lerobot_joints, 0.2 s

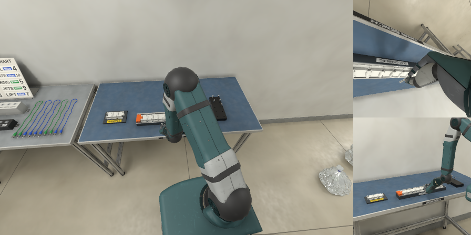R joints -17 50 128 -50 -132, 573 122 954, 97 -17 -17, -3 61 -79, 0, tips 15 38 125, 16 58 125, 7 44 66. Torso joints 768. Base. Camera 13 159 1712, 60 -12 -79, -19 -98 0
{"j1.pos": -17.1, "j2.pos": 49.8, "j3.pos": 128.0, "j4.pos": -50.0, "j5.pos": -132.1, "grip.pos": 0, "thumb_x.pos": 15.3, "thumb_y.pos": 37.5, "thumb_z.pos": 124.6, "index_x.pos": 15.8, "index_y.pos": 57.9, "index_z.pos": 125.4, "middle_x.pos": 6.7, "middle_y.pos": 44.1, "middle_z.pos": 65.6, "t1.pos": 768.1, "forward.pos": 0.0, "left.pos": 0.0, "turn_left.pos": 0.0}

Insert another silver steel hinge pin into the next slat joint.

{"j1.pos": -18.8, "j2.pos": 52.9, "j3.pos": 127.4, "j4.pos": -53.1, "j5.pos": -141.1, "grip.pos": 0, "thumb_x.pos": 15.2, "thumb_y.pos": 45.0, "thumb_z.pos": 122.6, "index_x.pos": 16.8, "index_y.pos": 50.9, "index_z.pos": 123.3, "middle_x.pos": 6.6, "middle_y.pos": 44.0, "middle_z.pos": 65.4, "t1.pos": 768.1, "forward.pos": 0.0, "left.pos": 0.0, "turn_left.pos": 0.0}
